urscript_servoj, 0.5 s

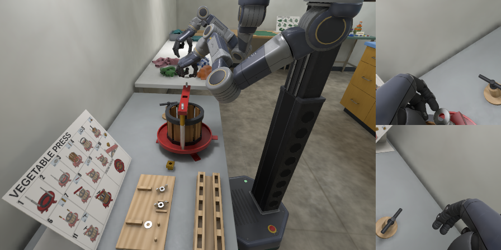R joints 106 48 -59 109 69 -92 -23, 341 -461 362, 0 0 -100, 99 12 0, 46, tips 15 16 124, 24 77 125, 7 77 125, -10 40 66, -22 39 60. L joints -21 55 -66 88 17 -94 76, 369 -210 315, -3 -12 -99, -97 25 0, 10, tips 18 -28 107, 18 -64 108, 6 -44 67, -10 -42 60, -21 -40 54. Torso joints 712. Base. Camera 548 718 666, -17 -82 -55, -98 19 1
servoj([1.8531, 0.8429, -1.0212, 1.9050, 1.2018, -1.6117, -0.4026]) # right
rq_move(133) # right
set_thumb([0.015, 0.016, 0.124]) # right
set_index([0.024, 0.077, 0.125]) # right
set_middle([0.007, 0.077, 0.125]) # right
set_ring([-0.010, 0.040, 0.066]) # right
set_little([-0.022, 0.039, 0.060]) # right
servoj([-0.3728, 0.9623, -1.1546, 1.5378, 0.2939, -1.6336, 1.3317]) # left
rq_move(228) # left
set_thumb([0.018, -0.028, 0.107]) # left
set_index([0.018, -0.064, 0.108]) # left
set_middle([0.006, -0.044, 0.067]) # left
set_ring([-0.010, -0.042, 0.060]) # left
set_little([-0.021, -0.040, 0.054]) # left
set_torso([0.712])
set_base([0.000, 0.000, 0.0000])

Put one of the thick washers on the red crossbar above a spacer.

servoj([1.8518, 0.8450, -1.0197, 1.9049, 1.2033, -1.6126, -0.4010]) # right
set_little([-0.021, 0.039, 0.060]) # right
servoj([-0.3519, 0.9312, -1.1915, 1.5235, 0.2735, -1.5859, 1.3438]) # left
rq_move(255) # left
set_thumb([0.018, -0.030, 0.106]) # left
set_index([0.018, -0.059, 0.107]) # left
set_ring([-0.010, -0.042, 0.059]) # left
set_little([-0.022, -0.040, 0.053]) # left
